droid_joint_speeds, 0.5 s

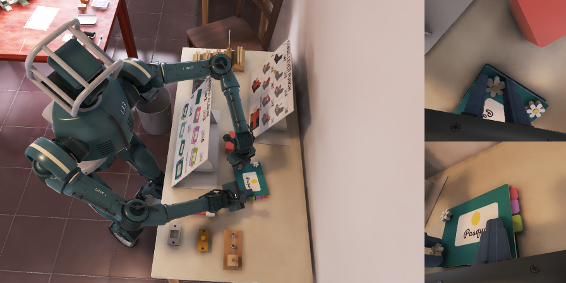R joints 74 -4 -109 50 -54 10 -16, 587 191 29, 37 77 -52, 72 -59 -36, 0. L joints 94 46 -116 90 93 -67 -163, 494 271 33, 0 0 -100, 43 90 0, 23. Torso joints 355. Base. Camera 759 -392 1354, -28 45 -85, 84 54 2

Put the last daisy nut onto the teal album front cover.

[0.00, 0.00, 0.00, 0.00, 0.00, 0.00, 0.00, 1.00, 0.00, 0.01, 0.00, 0.00, 0.00, -0.01, -0.01, 0.70, 0.000, 0.000, 0.000, 0.000]
